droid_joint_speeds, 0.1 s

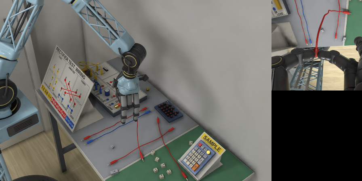R joints -5 32 -50 115 30 60 43, 496 -287 281, -12 16 -98, -28 -95 -12, 3, tips 0 -16 158, 30 94 177, 0 11 160, -30 94 176. Torso joints 580. Base. Camera -204 -1207 1358, 49 58 -65, 76 -64 1

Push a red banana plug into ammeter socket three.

[0.10, -0.11, 0.04, -0.02, -0.09, -0.07, -0.35, 1.00, 0.000, 0.000, 0.000, 0.000, 0.000, 0.000, 0.000, 0.000, 0.000, 0.000, 0.000, 0.000, 0.000, 0.000, 0.000, 0.00]
